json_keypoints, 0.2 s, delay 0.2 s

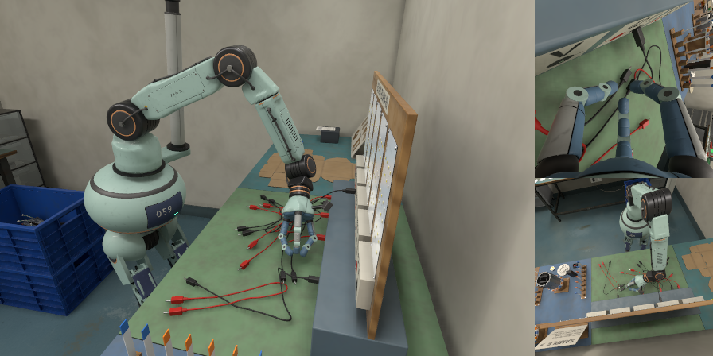R 544 48 50, 35 -68 -64, -62 -68 38, 22, tips 0 -19 147, 17 9 146, -16 9 146. Base. Camera 860 -543 556, -52 75 -40, 82 57 -1
{"arm": {"points": [502.0, 129.9, 127.4, 557.2, 62.7, 42.1, 531.1, 34.1, 58.0], "thumb": [0.0, -18.9, 146.6], "index": [16.5, 9.4, 146.4], "middle": [-16.5, 9.5, 146.4]}, "base": [0.0, 0.0, 0.000]}

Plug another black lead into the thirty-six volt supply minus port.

{"arm": {"points": [512.4, 107.0, 106.3, 566.1, 38.6, 20.9, 538.7, 10.2, 37.1], "thumb": [0.0, -18.8, 146.6], "index": [16.8, 9.5, 146.5], "middle": [-17.1, 9.7, 146.8]}}
